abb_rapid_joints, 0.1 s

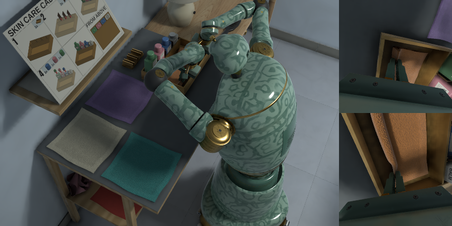R joints 125 74 -101 139 -128 99 -55, 461 -282 38, 25 1 -97, 97 1 25, 4. L joints 129 -8 -101 99 120 -93 44, 456 -107 40, 25 0 -97, 97 0 25, 6. Torso joints 123. Base. Camera -99 1081 1481, 28 -54 -79, -88 -47 1
T_ROB_R: MoveAbsJ [125.2,73.5,-100.5,138.6,-127.8,99.0,-55.3], vmax, fine, tool0;
T_ROB_R: g_MoveTo 4.5;
T_ROB_L: MoveAbsJ [129.4,-7.6,-100.7,99.3,120.1,-93.5,44.2], vmax, fine, tool0;
T_ROB_L: g_MoveTo 5.9;
Set_torso [123.1];
Set_base [0.0,0.0,0.0];

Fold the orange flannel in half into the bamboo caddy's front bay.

T_ROB_R: MoveAbsJ [125.0,73.7,-100.6,139.2,-128.4,98.8,-54.8], vmax, fine, tool0;
T_ROB_R: g_MoveTo 0.0;
T_ROB_L: MoveAbsJ [129.4,-7.5,-100.8,99.6,120.1,-93.4,44.4], vmax, fine, tool0;
T_ROB_L: g_MoveTo 7.4;
Set_base [0.0,-0.1,0.0];
